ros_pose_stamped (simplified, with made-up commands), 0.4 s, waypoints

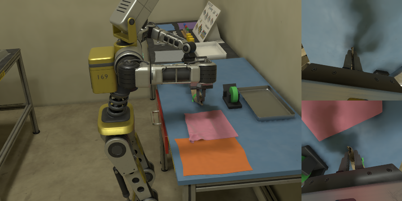R 395 89 926, 2 15 -99, -100 8 -1, 15. L 377 264 927, 1 -20 -98, 100 -1 1, 4. Base. Camera 67 -1479 1713, 4 90 -44, 100 -7 -6
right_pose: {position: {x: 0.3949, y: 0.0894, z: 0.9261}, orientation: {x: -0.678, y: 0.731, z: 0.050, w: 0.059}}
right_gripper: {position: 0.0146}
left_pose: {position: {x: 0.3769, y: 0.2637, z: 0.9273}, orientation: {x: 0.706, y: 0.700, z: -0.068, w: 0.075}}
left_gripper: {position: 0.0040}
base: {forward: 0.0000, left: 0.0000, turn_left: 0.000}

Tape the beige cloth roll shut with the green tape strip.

right_pose: {position: {x: 0.3925, y: 0.0894, z: 0.9293}, orientation: {x: -0.680, y: 0.726, z: 0.006, w: 0.106}}
right_gripper: {position: 0.0077}
left_pose: {position: {x: 0.3745, y: 0.2631, z: 0.9330}, orientation: {x: 0.709, y: 0.694, z: -0.025, w: 0.121}}
left_gripper: {position: 0.0000}
base: {forward: 0.0003, left: 0.0000, turn_left: 0.000}
